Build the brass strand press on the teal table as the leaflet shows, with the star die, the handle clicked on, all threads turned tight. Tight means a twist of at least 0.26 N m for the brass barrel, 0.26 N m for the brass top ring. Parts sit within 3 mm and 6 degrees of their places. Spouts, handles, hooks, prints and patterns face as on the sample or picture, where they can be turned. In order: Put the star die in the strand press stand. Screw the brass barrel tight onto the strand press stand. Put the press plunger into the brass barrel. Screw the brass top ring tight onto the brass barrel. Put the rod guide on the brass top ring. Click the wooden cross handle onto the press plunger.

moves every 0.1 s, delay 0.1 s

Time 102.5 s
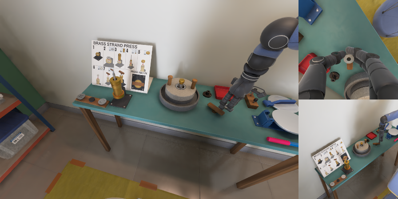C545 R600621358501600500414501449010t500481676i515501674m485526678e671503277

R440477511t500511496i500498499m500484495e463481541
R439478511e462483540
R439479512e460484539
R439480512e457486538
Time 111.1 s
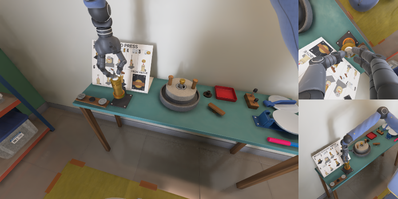C545 R455590387500600500414500449018t500481675i515518677m485524677e550477332

Rt500502501i500497501m500491501
Rt500504499i500497499m500497499
Rt500501500i500499500m500497500
R500503498t500503499i500497499m500497499
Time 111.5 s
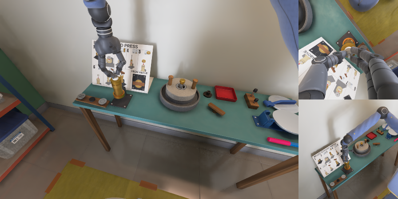C545 R455590387500600500414500449008t500485676i515514678m485517678e550477332

R500504498t500508497i500494498m500492498
Rt500512495i500490496m500490496
Rt500497501i500502501m500501501
Rt500495502
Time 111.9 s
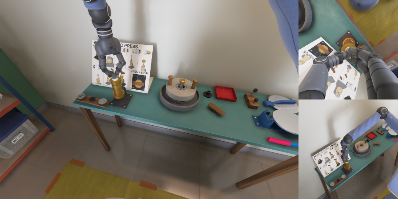C545 R455591387500600500414500449000t500489675i515508675m485509676e550478332

Rt500494503i500508503m500505503
Rt500496502i500504501
Rt500499500i500501500
R501503499t500501500
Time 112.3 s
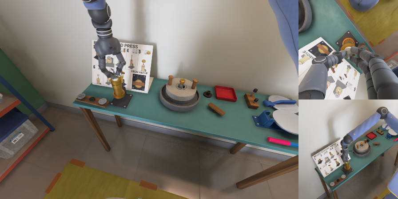C545 R455591386500600500414500449009t500483677i515515678m485515679e550478332

R501506499t500502499m500499499
R501508499
R501509498
R501512498m500501501
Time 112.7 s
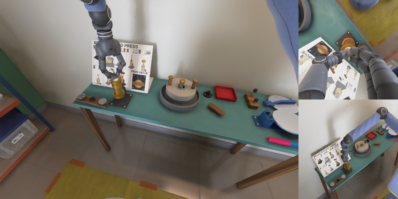C545 R454592387500600500414500449007t500484677i515514677m485513677e550479333

R502514499
R503515499i500503502m500503502
Rt500506498i500500501m500499501
R502515499t500510496i500496499m500496499
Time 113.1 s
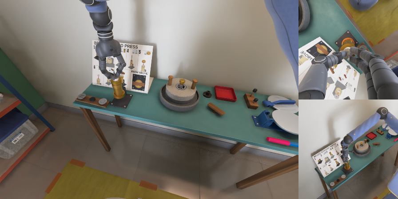C545 R454593387499600500414499449007t500484676i515513676m485513676e551480334

Rt500515494i500492498m500492498
R502515499m500492498
R501509498t500506498i500499500m500496500
R500499498t500497501i500501501m500505501
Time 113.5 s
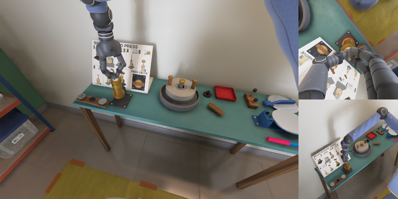C545 R454593388499600500414499449000t500488675i515512675m485507675e551480334

R500495498t500495501i500502501m500507501e495497498
R500495497t500494501i500504501m500508501e496497498
R501491496t500494501i500505501m500507501
R501485497t500493500i500507501m500507501
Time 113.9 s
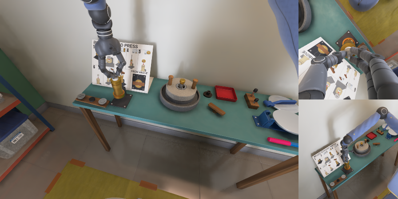C545 R455591386500600500414500449009t500483676i515514676m485514676e550478332

R507476498t500495500i500506501m500506501
R518470496i500505501m500505501
R534474493t500492500i500509501m500509501
R551487491500499500500t500492500i500510501m500509501e542490492
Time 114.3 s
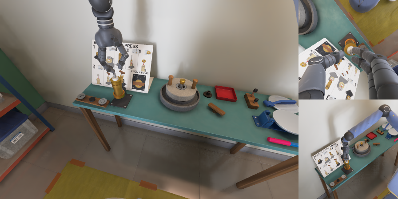C545 R460580386500600500414500449022t500477676i515521677m485521677e554472328

R560498490e550494493
R562503489e551499494
R560507490499499500500e550503494
R559511489e548505493
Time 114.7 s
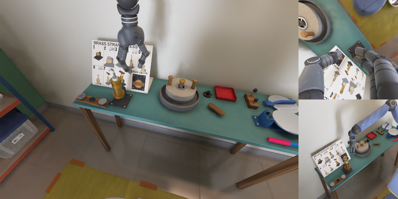C545 R485579382500600501414500448038t500469676i515529678m485529678e576468324

R558516489500499499500m500501500
R557520490500499499500
R555523490e543514494
R555524490499499499500e541513492
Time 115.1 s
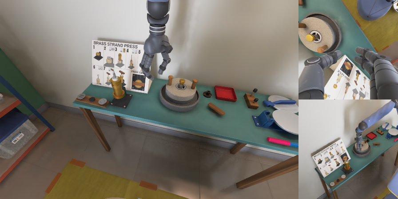C545 R510586378499600501415500447038t500469676i515530678m485530678e599470319

R555523491e540514491
R555524490e540515489
R554524490500499499500e539516488
R554524491e537517488
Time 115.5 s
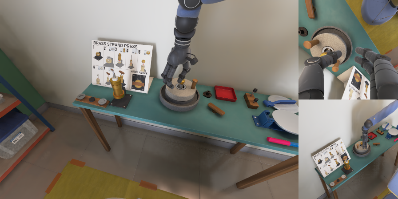C545 R534596374499600500416500446038t500469676i515530678m485530678e619475312

R554524491e537517486
R554524490500499499500e535518485
R554524490e534518484
R555524490e533519483
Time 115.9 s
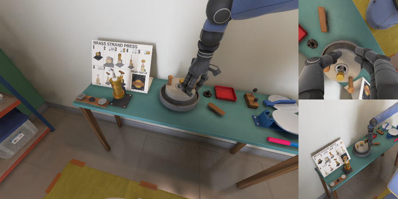C545 R559607371500600500417500444038t500469676i515530678m485530678e637482304

R555523491500499499500e532519483
R554523491e529519483
R551523491e526518483
R548522491500499499500e523518484
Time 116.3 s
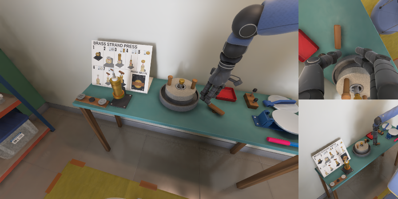C545 R583617367500600500417500444038t500469676i515530678m485530678e653489293

R536520493e520521491
R520519496e514527502
R507514498e507523509
Re500513510
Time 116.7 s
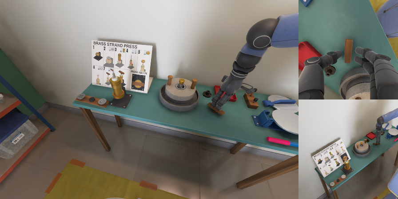C545 R596625365500600500418500443038t500469676i515530678m485530678e663498286

R498501499
R498500499
hold
hold
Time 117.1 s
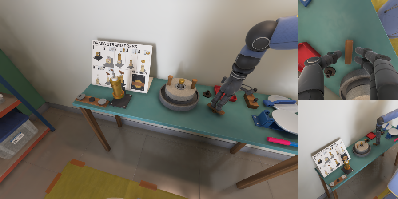C545 R597626365500600500418500443038t500469676i515530678m485530678e665501286

hold
R497500500
hold
hold
hold
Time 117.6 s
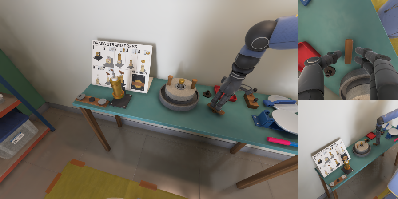C545 R596626365500600500418500443038t500469676i515530678m485530678e665501287

R496505501
R493511504
R493516504500501500500
R496518502t500503500i500496500m500496500
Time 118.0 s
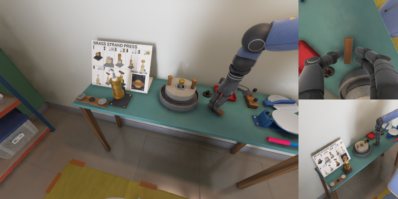C545 R594629366500600500418500443038t500469676i515530678m485530678e664502289

R498515500500500500500t500504500i500495500
R499510499t500504500m500496500e495505510
Rt500504500i500495500m500496500
R498501500t500504500i500495500m500496500
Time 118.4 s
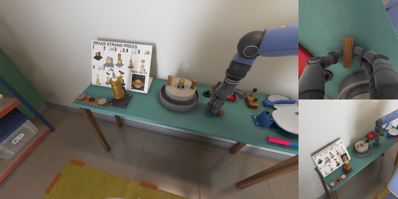C545 R594635367500600500418500443030t500473676i515525678m485526678e663505292

Rt500504500i500495500m500496500
Rt500499500i500499500m500495500
Rt500509497i500493498m500493498
Rt500520492i500485495m500486495
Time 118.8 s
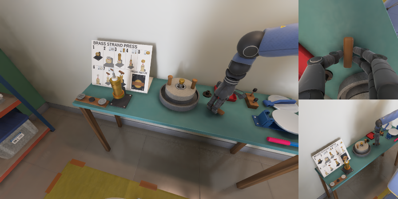C545 R594635367500600500418500443026t500474677i515522678m485522678e663505292

Rt500529487i500479492m500481492
Rm500480492
R499499499t500527488i500478491m500479492
R499492499
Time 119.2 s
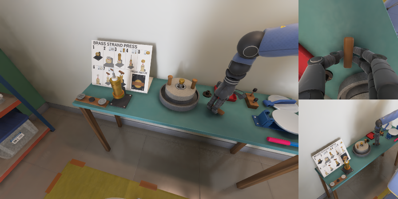C545 R594635367500600500418500443022t500477675i515521678m485522678e663505292

R496483498
R482477496500498500500
R466474494500495500500e481483514
R455473493500493500500e474480520
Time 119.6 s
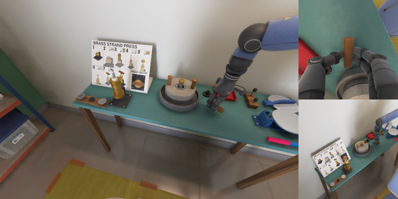C545 R589627366500600500419500442022t500477675i515521678m485522678e662502291

R447473492500492500500e470480523
R445474492499492500500e468482525
R445474494499492500500e466483525
R445475499500492500500e464483525
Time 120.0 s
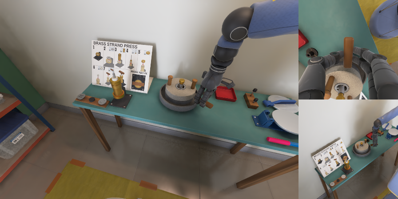C545 R567615363500600500426500432022t500477675i515521678m485522678e651492298

R444477502500492501500e461484526
R442478505499492501500e458486527
R442479509500492500500e455488528
R443480512500492500500e454489526
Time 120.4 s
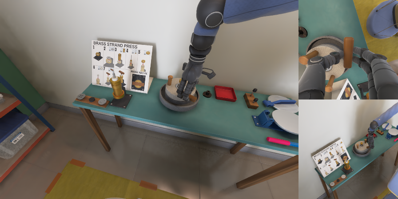C545 R543605364500600500435500424022t500477675i515521678m485522678e634483308

R444480512500492501500e454490524
R444480513500492501500e453491522
R444480513500493501500e451492521
R444481512500493500500e450493519
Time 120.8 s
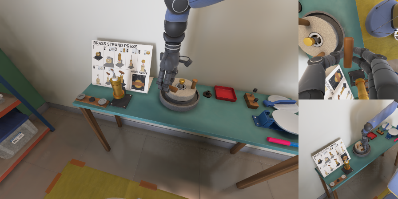C545 R519596370500600499445500417022t500477675i515521678m485522678e614477317

R443481513501492500500e449493517
R443481513501492500500e447493515
R444480513500492501500e447494512
R444481513500492501500e447496510
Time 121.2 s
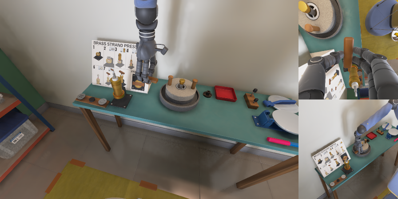C545 R495587376501600500455500411022t500477675i515521678m485522678e592472323

R445481512501492500500e445497508
R445481512501492500500e443497506
R445481512500492501500e442497504
R448482511500493501500
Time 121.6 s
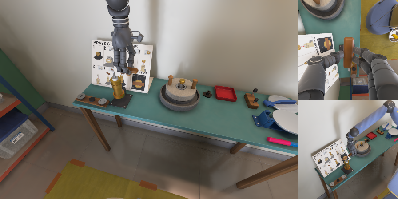C545 R471579382501600499466499406022t500477675i515521678m485522678e568468325

R455486510501494501500
R470498506501496501500
R486508502501498500500
R497508500
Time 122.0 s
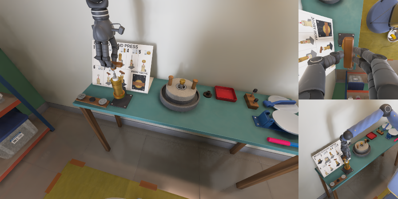C545 R454575386500600499474499404022t500477675i515521678m485522678e549467324

hold
hold
hold
hold
